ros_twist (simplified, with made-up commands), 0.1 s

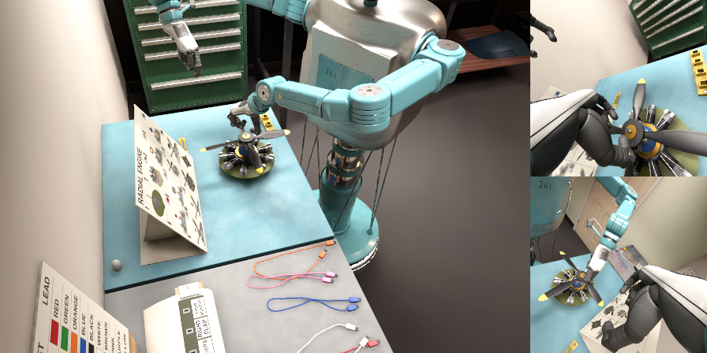R 458 -320 323, -1 0 -100, 26 97 0, 39, tips 15 10 115, 15 84 116, 6 43 74. L 400 -156 151, -2 2 -100, -25 97 2, 21, tips 17 -22 107, 17 -72 108, 6 -44 74. Base. Camera 1072 552 962, -51 -47 -72, -69 72 2

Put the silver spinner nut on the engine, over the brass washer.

right_twist: {linear: {x: 0.000, y: 0.000, z: 0.000}, angular: {x: 0.00, y: 0.00, z: 0.00}}
right_gripper: {position: 0.038}
right_thumb: {thumb_x: 0.000, thumb_y: 0.000, thumb_z: 0.000}
right_index: {index_x: 0.000, index_y: 0.000, index_z: 0.000}
right_middle: {middle_x: 0.000, middle_y: 0.000, middle_z: 0.000}
left_twist: {linear: {x: 0.006, y: 0.021, z: 0.090}, angular: {x: 0.00, y: 0.00, z: 0.00}}
left_gripper: {position: 0.021}
left_thumb: {thumb_x: 0.000, thumb_y: 0.000, thumb_z: 0.000}
left_index: {index_x: 0.000, index_y: 0.000, index_z: 0.000}
left_middle: {middle_x: 0.000, middle_y: 0.000, middle_z: 0.000}
cmd_vel: {linear: {x: 0.000, y: 0.000}, angular: {z: 0.00}}
